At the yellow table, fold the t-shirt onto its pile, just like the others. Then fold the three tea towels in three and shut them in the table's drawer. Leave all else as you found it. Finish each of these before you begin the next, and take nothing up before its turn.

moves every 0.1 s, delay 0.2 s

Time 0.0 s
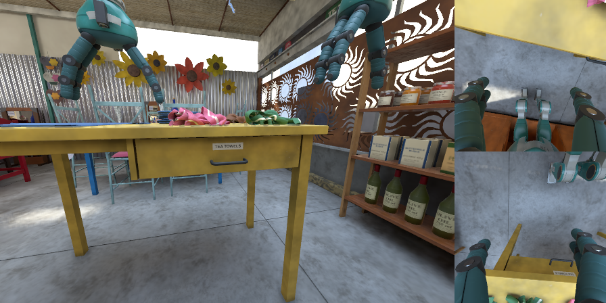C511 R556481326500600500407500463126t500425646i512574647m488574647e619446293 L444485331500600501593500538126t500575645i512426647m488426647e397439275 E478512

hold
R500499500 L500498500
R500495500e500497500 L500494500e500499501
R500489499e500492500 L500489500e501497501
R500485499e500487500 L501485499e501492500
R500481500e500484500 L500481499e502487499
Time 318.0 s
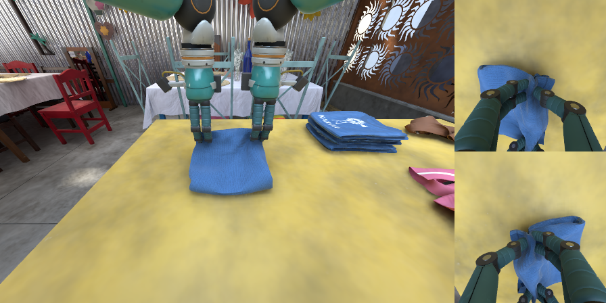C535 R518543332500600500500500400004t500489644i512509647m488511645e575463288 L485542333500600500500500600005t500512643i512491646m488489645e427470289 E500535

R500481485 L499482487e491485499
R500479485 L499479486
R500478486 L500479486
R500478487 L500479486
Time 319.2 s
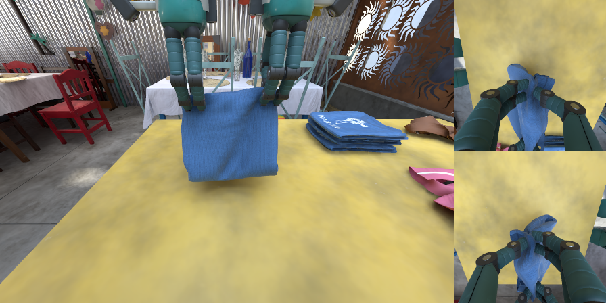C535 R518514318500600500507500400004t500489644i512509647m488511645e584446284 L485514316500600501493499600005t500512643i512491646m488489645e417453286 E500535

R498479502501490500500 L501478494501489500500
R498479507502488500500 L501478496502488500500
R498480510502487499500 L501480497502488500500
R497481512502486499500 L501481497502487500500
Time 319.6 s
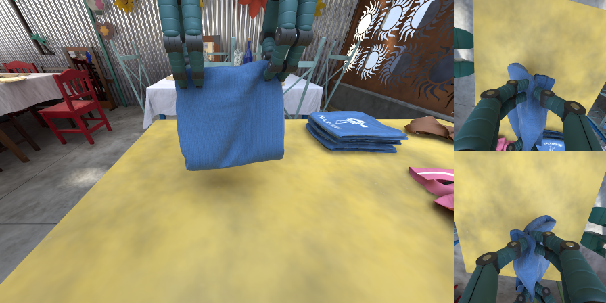C535 R518506319500600502520502402004t500489644i512509646m488511645e583441283 L485506313500600502479498598005t500512643i512491646m488489645e416447284 E500535

R496482514503487500500 L501482497502487500500
R496483514503487500500 L502484498502487499500
R496485514503487499500 L502485498502487499500
R496487513503487499500t500522488 L502486498502487499500
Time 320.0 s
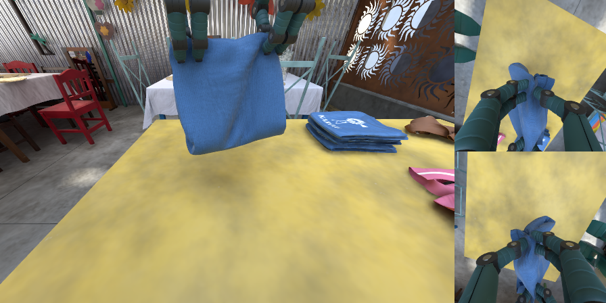C535 R516497325500600506542505409004t500489644i512509646m488511645e580439283 L486497312500600506459495591004t500512643i512492646m488489645e416442283 E500535

R496488512502487499500 L502487498502487499500
R496488511502487499500 L503489498502487499500
R496490510503487498500 L504490499502487499500
R495491510503487498500 L505490499502487499500
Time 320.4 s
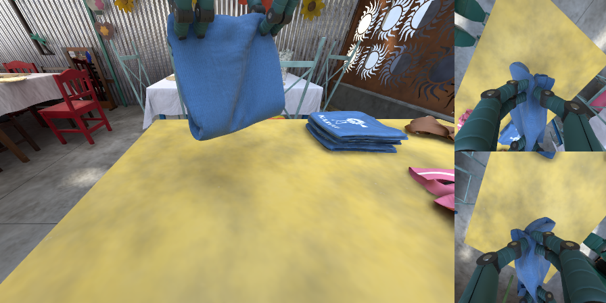C535 R515492330500600508557507418003t500490644i512509646m488511645e576438283 L487492311501600509444493582004t500512643i512492646m488490645e416438282 E500535

R495491510502487499500 L505491499502487499500
R495492510502487499500 L505492499502487499500t500480490
R495493510502488499500 L505493499502487499500
R496495508502490499500 L505495499501489499500
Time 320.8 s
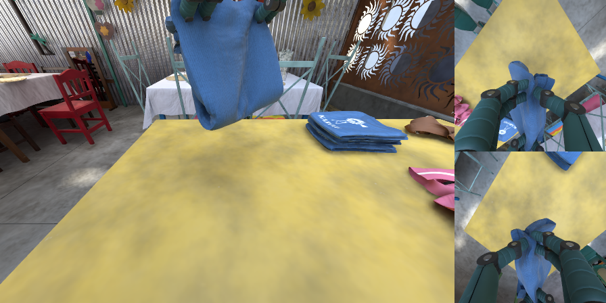C535 R512488334500599512572508431003t500490644i512509646m488511645e572437284 L489488311500599512428492569004t500511643i512492646m488490645e418435281 E500535

R496496507502491499500 L505496500501491499500i500519491
R497497505501493499500 L504498500501494499500t500480489
R498498504501495499500 L503499500501495499500
Lm500515493
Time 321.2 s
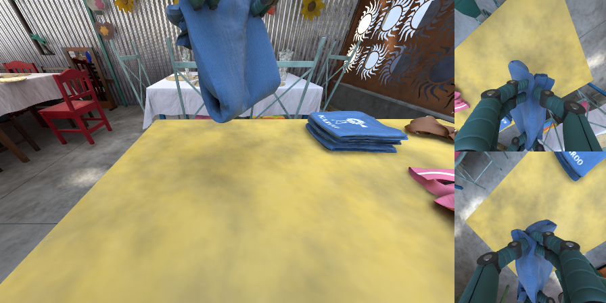C535 R511486338500599514581508442002t500490644i512509646m488511645e570437285 L491487311500599514419492558004t500511643i512492646m488490645e420433281 E500535

hold
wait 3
L500499500
hold
L500499500
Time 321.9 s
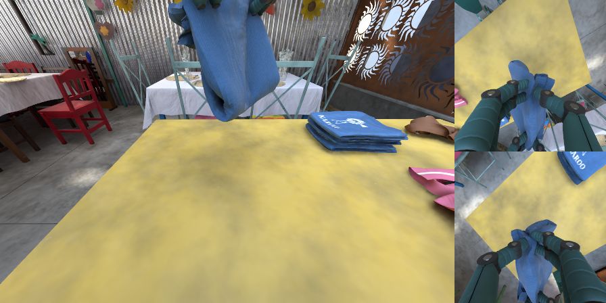C535 R510486338500599514582508443002t500490644i512509646m488511645e569437285 L491486311500599514418492557004t500511643i512492646m488490645e420433281 E500535

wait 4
B500499500
B499497501
B499494502
B499490504
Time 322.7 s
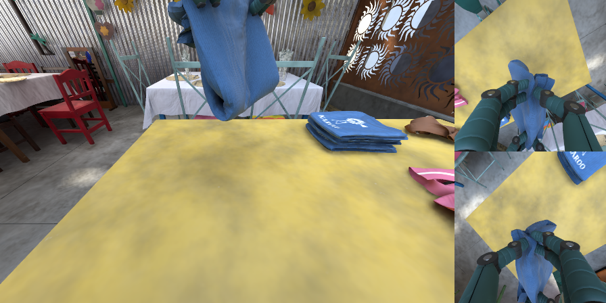C535 R511486338500599514582508443002t500490644i512509646m488511645e569437285 L491486311500599514418492557004t500511643i512492646m488490645e420433281 E500535

B499487505
B499484506
B498481507
B498479508
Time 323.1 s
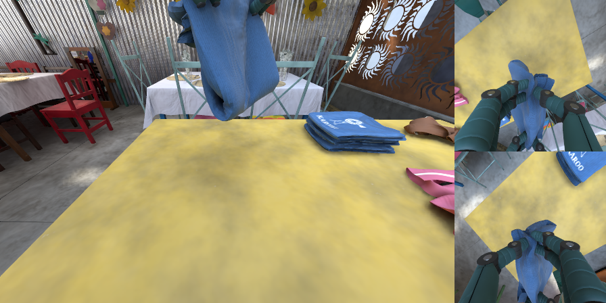C535 R511486338500599514582508443002t500490644i512509646m488511645e569437285 L491486311500599514418492557004t500511643i512492646m488490645e420433281 E500535

B497476509
B497473510
B497471511
B497469511
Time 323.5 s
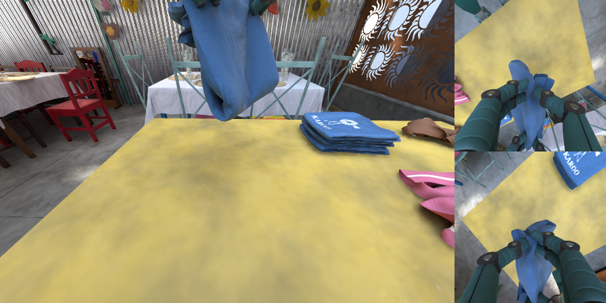C535 R510486338500599514582508443002t500490644i512509646m488511645e569437285 L491486311500599514418492557004t500511643i512492646m488490645e420433281 E500535

B497467512
B497465513
B497464514
B497462514
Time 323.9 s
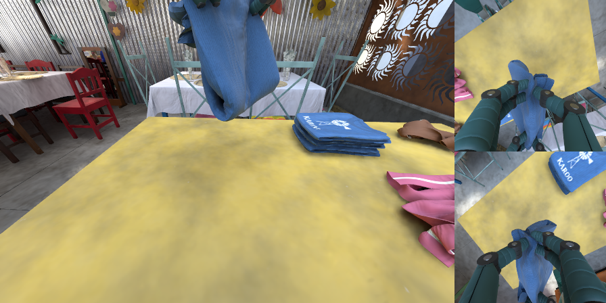C535 R511486338500599514582508443002t500490644i512509646m488511645e569437285 L491486311500599514418492557004t500511643i512492646m488490645e420433281 E500535

B496462514
B496461514
B496461514
B497461514
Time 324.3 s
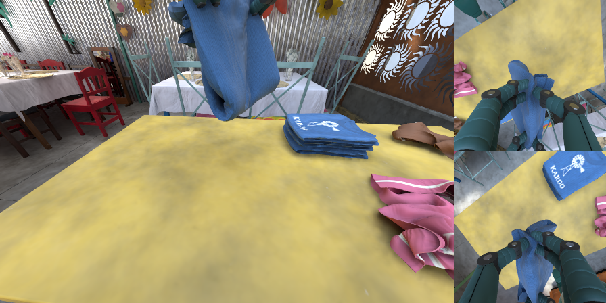C535 R511486338500599514582508443002t500490644i512509646m488510645e569437285 L491486311500599514418492557003t500511643i512492646m488490645e420433281 E500535

B497461515
B496461515
B496462514
B497463513
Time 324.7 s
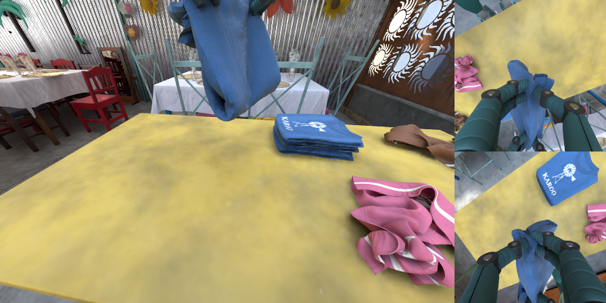C535 R510486338500599514582508443002t500490644i512509646m488510645e571437285 L491486311500599514418492557003t500511643i512492646m488490645e422433281 E500535

B497465513
B497467513
B497468512
B497469511
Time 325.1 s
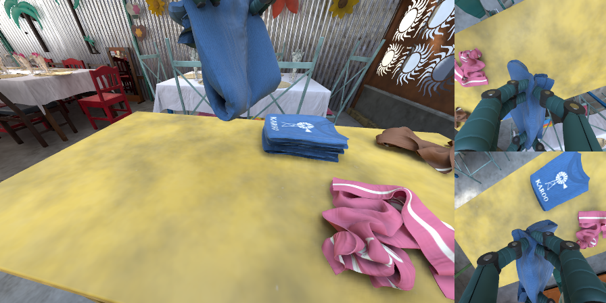C535 R511486338500599514582508443002t500490644i512509646m488510645e570437285 L491486311500599514418492557003t500511643i512492646m488490645e421433281 E500535

B497472510
B497475510
B498477509
B498480507
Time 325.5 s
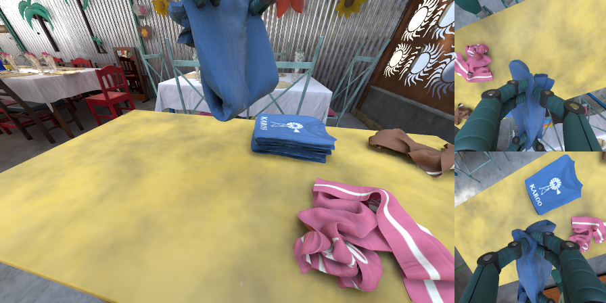C535 R511486338500599514582508443002t500490644i512509646m488510645e569437285 L491486311500599514418492557003t500511643i512492646m488490645e420433281 E500535

B498483506
B499486505
B499489504
B499492503
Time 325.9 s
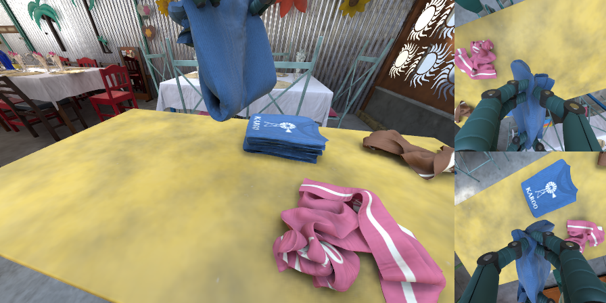C535 R511486338500599514582508443002t500490644i512509646m488510645e569437285 L491486311500599514418492557003t500511643i512492646m488490645e420433281 E500535

B499495502
hold
hold
R499500500
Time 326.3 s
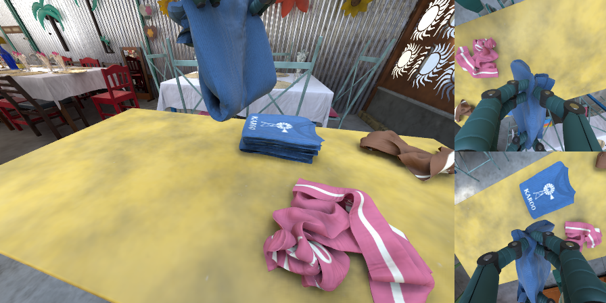C535 R511486338500599514582508443002t500490644i512509646m488510645e569437285 L491486311500599514418492557003t500511643i512492646m488490645e420433281 E500535

hold
hold
hold
hold
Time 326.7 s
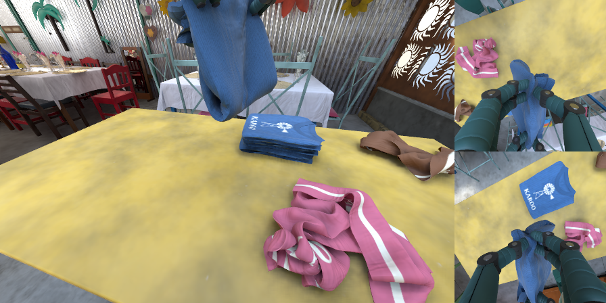C535 R510486338500599514582508443002t500491644i512509646m488510645e569437285 L491486311500599514418492557003t500511643i512492646m488490645e420433281 E500535

hold
hold
hold
hold
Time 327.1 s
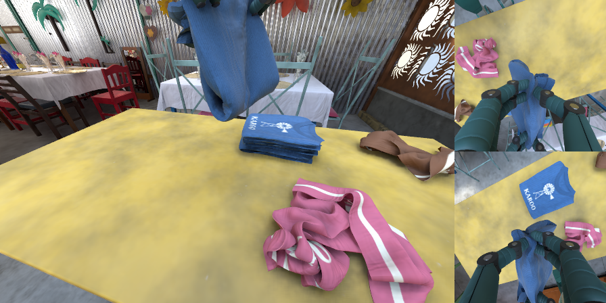C535 R510486338500599514582508443002t500491644i512509646m488510645e569437285 L491486311500599514418492557003t500511643i512492646m488490645e420433281 E500535

hold
hold
hold
hold
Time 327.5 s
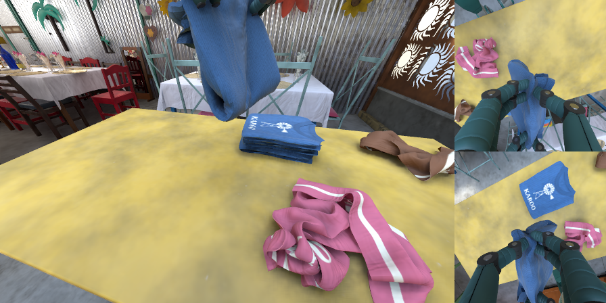C535 R510486338500599514582508443002t500491644i512509646m488510645e569437285 L491486311500599514418492557003t500511643i512492646m488490645e420433281 E500535

hold
hold
hold
hold
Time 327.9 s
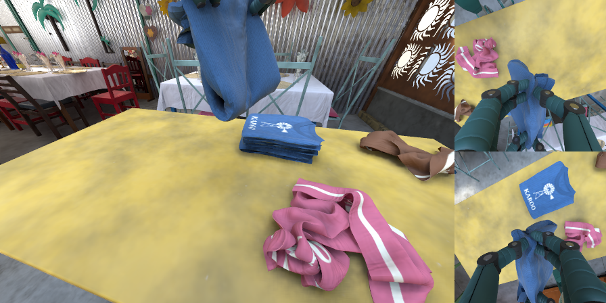C535 R510486338500599514582508443002t500491644i512509646m488510645e569437285 L491486311500599514418492557003t500511643i512492646m488490645e420433281 E500535

hold
hold
hold
hold
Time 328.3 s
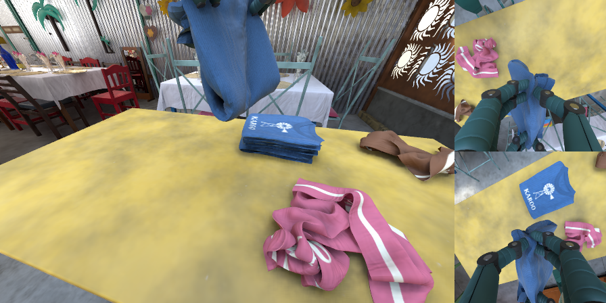C535 R510486338500599514582508443002t500491644i512509646m488510645e569437285 L491486311500599514418492557003t500511643i512492646m488490645e420433281 E500535

hold
hold
hold
hold
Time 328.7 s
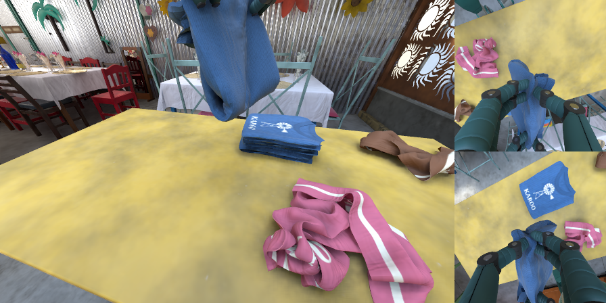C535 R510486338500599514582508443002t500491644i512509646m488510645e569437285 L491486311500599514418492557003t500511643i512492646m488490645e420433281 E500535

hold
hold
hold
hold
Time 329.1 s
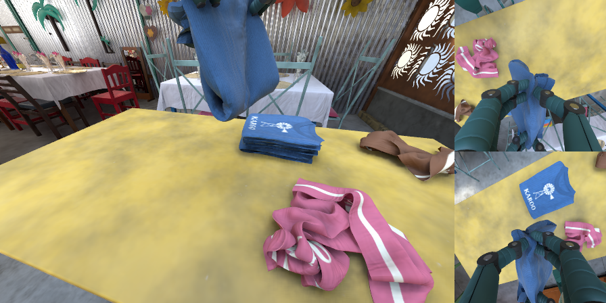C535 R510486338500599514582508443002t500491644i512509646m488510645e569437285 L491486311500599514418492557003t500511643i512492646m488490645e420433281 E500535

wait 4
B500497500
B498490500
B497482499
B496475499
B495471498
B495471498
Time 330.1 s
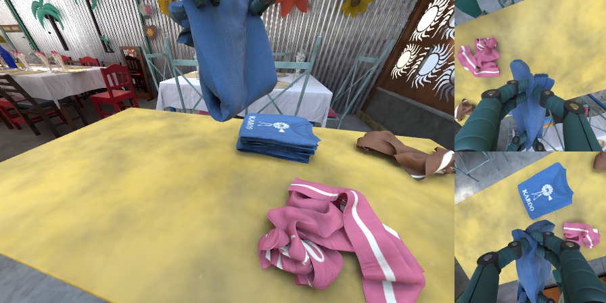C535 R510486338500599514582508443002t500491644i512509646m488510645e569437285 L491486311500599514418492557003t500511643i512492646m488490645e420433281 E500535

B495475499
B497481500
B498488500
hold
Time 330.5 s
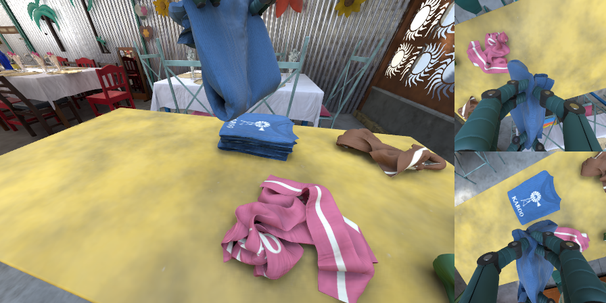C535 R510486338500599514582508443002t500491644i512509646m488510645e569437285 L492486311500599514418492557003t500511643i512492646m488490645e420433281 E500535

hold
hold
hold
hold
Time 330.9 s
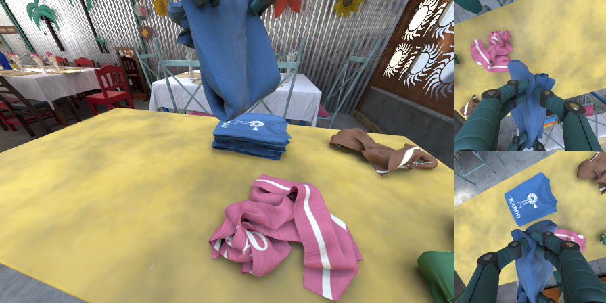C535 R510486338500599514582508443002t500491644i512509646m488510645e570437285 L491486311500599514418492557003t500511643i512492646m488490645e420433281 E500535

hold
hold
hold
hold
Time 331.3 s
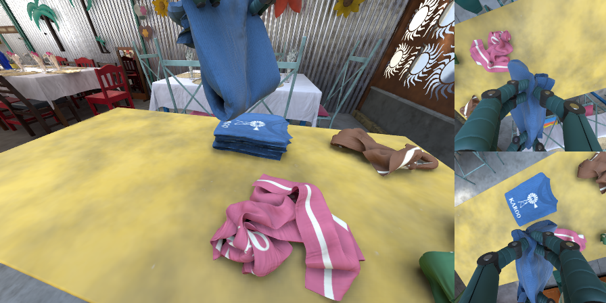C535 R510486338500599514582508443002t500491644i512509646m488510645e569437285 L491486311500599514418492557003t500511643i512492646m488490645e420433281 E500535

hold
hold
hold
hold
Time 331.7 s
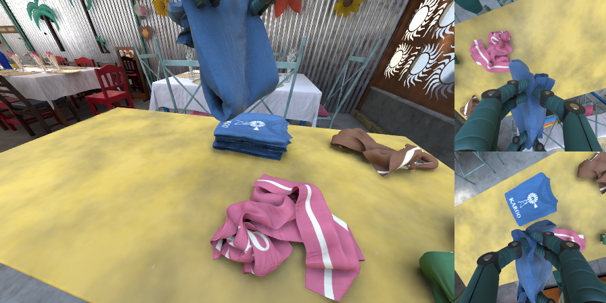C535 R510486338500599514582508443002t500491644i512509646m488510645e569437285 L491486311500599514418492557003t500511643i512492646m488490645e420433281 E500535

hold
hold
hold
hold
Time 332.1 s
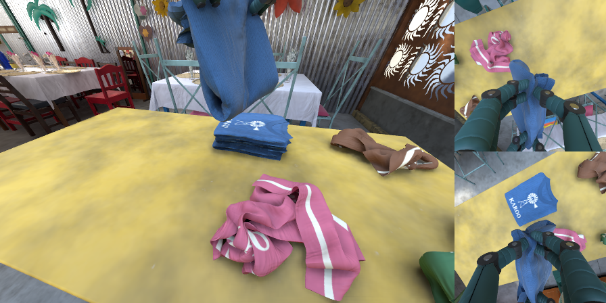C535 R510486338500599514582508443002t500491644i512509646m488510645e569437285 L491486311500599514418492557003t500511643i512492646m488490645e420433281 E500535

hold
hold
R499500503501499501500 L500500503501499500500
R498500507501498501500 L499500506501498501500
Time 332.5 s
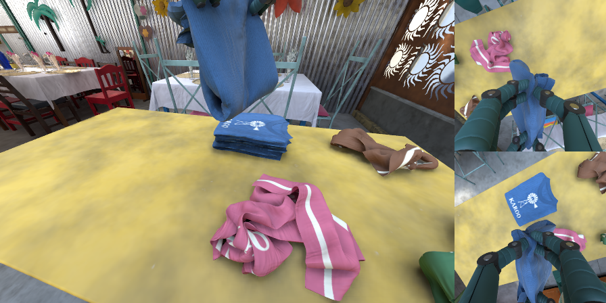C535 R510486338500599514582508443002t500491644i512509646m488510645e569437285 L491486311500599514418492557003t500511643i512492646m488490645e420433281 E500535

R497500511502497502500 L499500509502497502500
R495501514503496503500 L499501512503497502500
R494502518504495504500 L499502516503495503500
R493502521504495504500 L499502519504494504500
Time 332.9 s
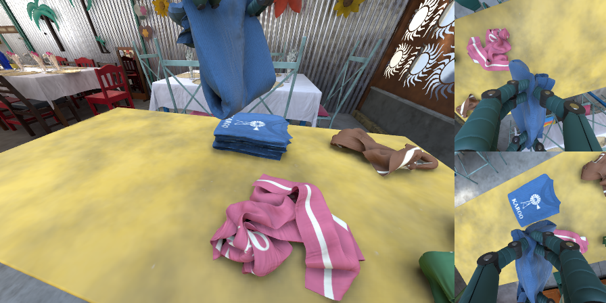C535 R509486342497599516583511446002t500491644i512509646m488510645e568438285 L491486314498599516416489554003t500511643i512492646m488490645e422433282 E500535

R494503522504494505500 L499502520504494504500
R494503523505494505500 L500503520504494503500
R495504523505494505500 L501504521505494503500
R495504523505494505500 L501504521505494504500
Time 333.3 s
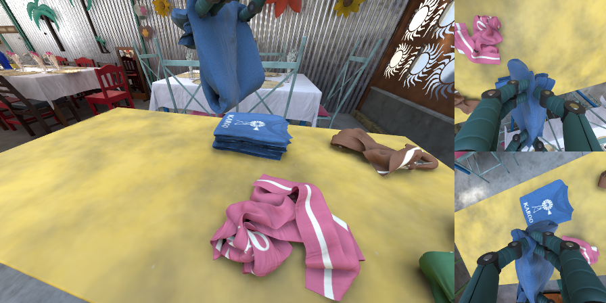C535 R506488352488597522587521455002t500491644i512508646m488510645e565442287 L491488323490597521413482545003t500511643i512492646m488490645e427433283 E500535

R496505524506494505500 L501505521505494504500
R496505523507495505500 L502506520505495503500
R497508522508495505500 L503507520506495503500
R497508522508495505500 L503508520506495504500
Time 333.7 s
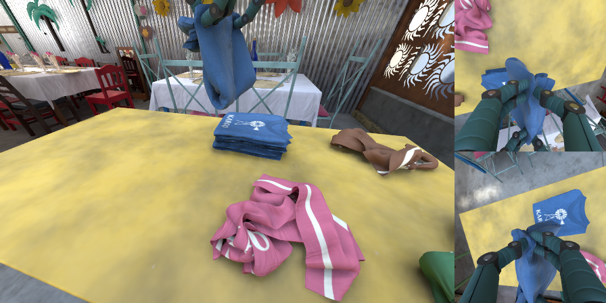C535 R504489361480594527589529464001t500490644i512508646m488510645e562446288 L491489331484595526410475537003t500511643i512493646m488490645e434434284 E500535

R498509522508496505500 L503510520506495504500
R498510522508496505500 L503511520506495503500
R498512522507495505500 L503511519506496503500
R499512521507496504500 L503511519506496503500
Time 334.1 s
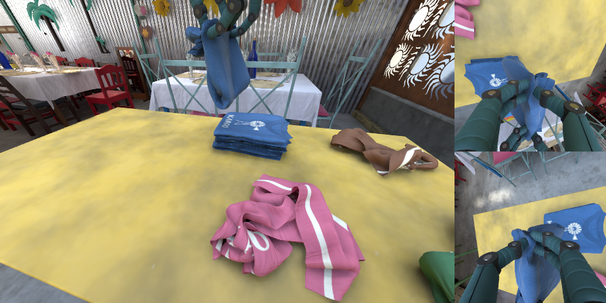C535 R502494372470588537588540475001t500490644i512508646m488510645e562451289 L492494341476591533410467526003t500511643i512493646m488491645e441437286 E500535

R499510517507497504500 L503510516505496503500
R500509514505497503500 L503509513504497502500
R501507511504498502500 L502507509503498501500
R499505507503498502500 L501505506502498501500
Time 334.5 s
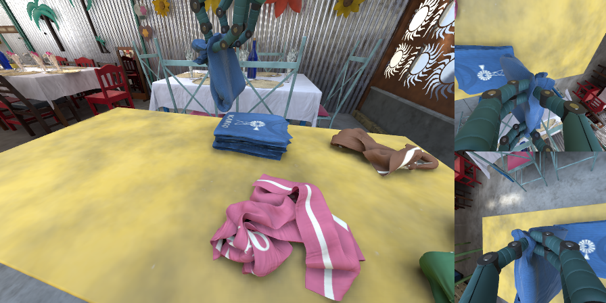C535 R502498379463583542587547483001t500490644i512508646m488510644e559457290 L493498348471588537410462520003t500511643i512493646m488491645e448441286 E500535

R499502504 L501502503
hold
hold
hold
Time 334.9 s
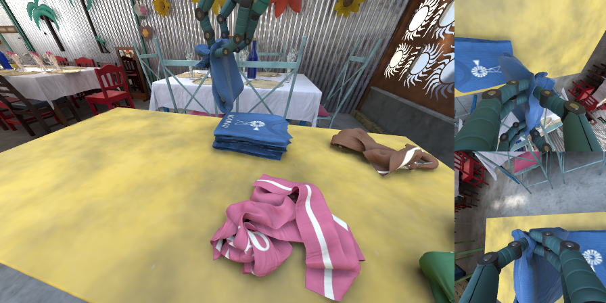C535 R502499382461581544586549487001t500490644i512508646m488510644e558458290 L493499351469587539410460517003t500511643i512493646m488491645e450442287 E500535

hold
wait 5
R498500500 L498500501
R495501501501500501500 L495501501501500501500
R492503501 L492503501
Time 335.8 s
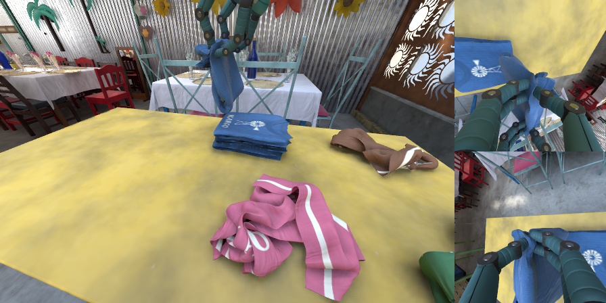C535 R501500382461581544586549487001t500490644i512508646m488510644e558458290 L493499351469587539410460517003t500511643i512493646m488491645e450442287 E500535

R490505501501500501500 L490504501501500502500
R487506502502500502500 L488506502500499502500
R487509502502500503500 L487509502501499503500
R490512502503500503500 L489512502501499503500t500479489
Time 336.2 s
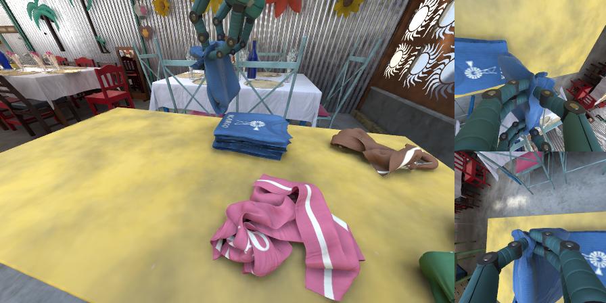C535 R497501383459579545585551488001t500490644i512508646m488510644e556460290 L489501351467586540411458516003t500511643i512493646m488491645e447443287 E500535

R492514501503500503500 L493514501501500503500
R496516501 L497516500
R500517500501500502500 L499517500
R501517500 L500517500
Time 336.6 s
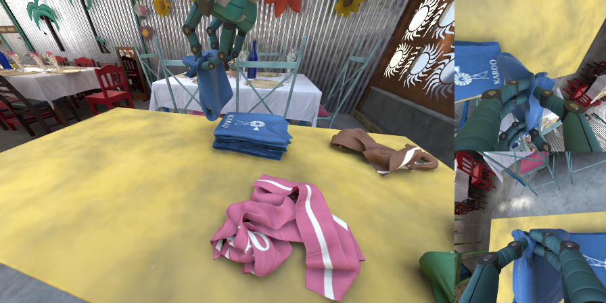C535 R494507383456576548583555489001t500490644i512508646m488510644e556464290 L485507352463584540413454515003t500511644i512493646m488491645e446445288 E500535

R503516500500499502500 L503516499
R508511498 L509511497
R515505497499499502500 L514505496500500499500
R518501496 L517501496
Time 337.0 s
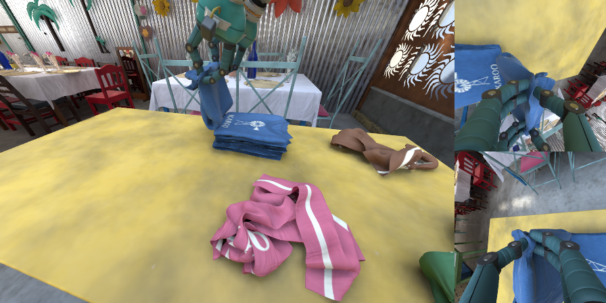C535 R496514383454575547582557490001t500490644i512508646m488510644e559468290 L488514351463584540412454515003t500511644i512493646m488491645e448449288 E500535

R517502495499499502500 L518501496
R517503495 L517502495
R518503496499499501500 L517503495500500499500
R517503496500499501500 L516504496
